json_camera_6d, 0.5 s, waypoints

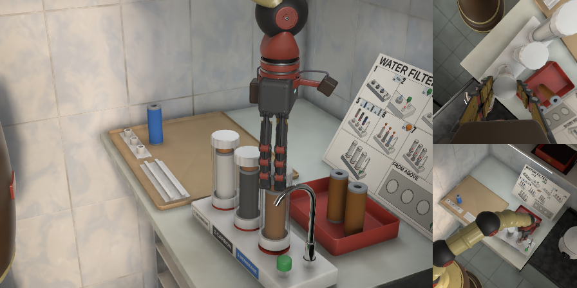R 106 46 1022, 2 91 42, 28 -41 87, 54. Base. Camera 1471, -1 -91 -42
{"arm": {"position": [0.106, 0.046, 1.022], "rotation": [-0.960, -0.105, 0.261, 0.281, -0.407, 0.869], "gripper": 0.054}, "base": [0.000, 0.000, 0.000]}

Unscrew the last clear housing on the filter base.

{"arm": {"position": [0.106, 0.047, 1.022], "rotation": [-0.900, -0.172, 0.400, 0.435, -0.383, 0.815], "gripper": 0.066}, "base": [0.000, 0.000, 0.000]}
